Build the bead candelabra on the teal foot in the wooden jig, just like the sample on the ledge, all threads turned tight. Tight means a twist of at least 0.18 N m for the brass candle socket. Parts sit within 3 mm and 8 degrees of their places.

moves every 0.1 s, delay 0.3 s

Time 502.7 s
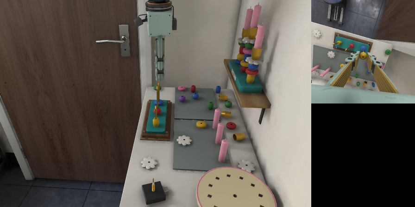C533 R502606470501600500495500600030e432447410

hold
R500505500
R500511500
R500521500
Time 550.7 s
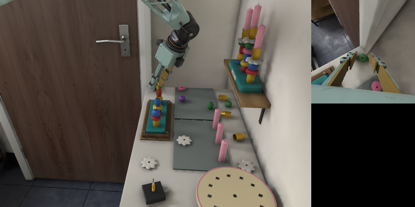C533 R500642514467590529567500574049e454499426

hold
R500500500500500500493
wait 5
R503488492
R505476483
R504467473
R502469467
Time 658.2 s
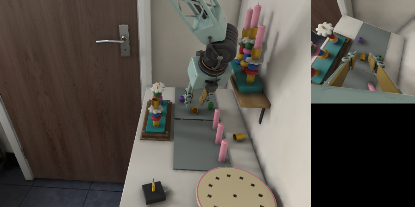C533 R538634459491587549598500517047e470478385

hold
hold
R499500500499500500474
hold
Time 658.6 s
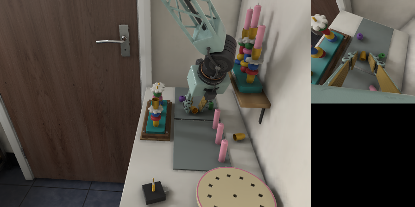C533 R539640459492587549599500517047e471481385

hold
hold
hold
hold
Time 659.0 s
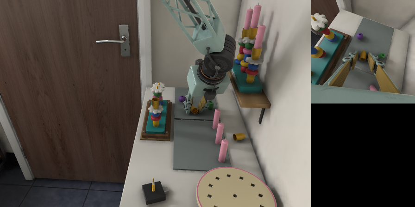C533 R538640459492587548599500517029e471480386

R500500500500500500493
R500500500500500500504
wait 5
R496486500499500499500
R492473499496498497500
R488469498489496494500
R486476498482494492500
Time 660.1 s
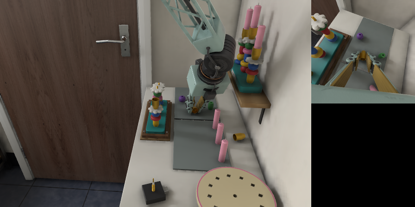C533 R538638459492587548599500517026e470479386

R485479499479493491500
R485477498478492490500
R484477498479492490500
R483477498479493490500
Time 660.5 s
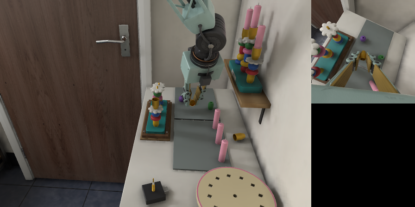C533 R532627458499595531597493525026e458464392

R483475498479493489500
R483475499478493489500
R482475498477492489500
R482475498476492488500
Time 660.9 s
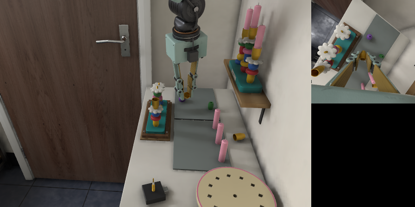C533 R526618457510599508592488537026e444453403

R481475498474491486500
R480475498472491485500
R479475497470490484500
R471477497470490484500
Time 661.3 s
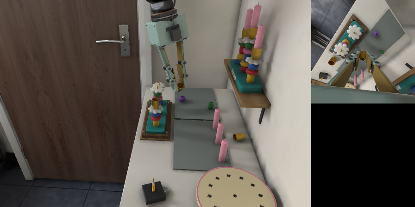C533 R518608456527594480585487551026e429449415

R462479497471490483500
R465489498475492485500
R475503499480494489500
R487514499487498494500
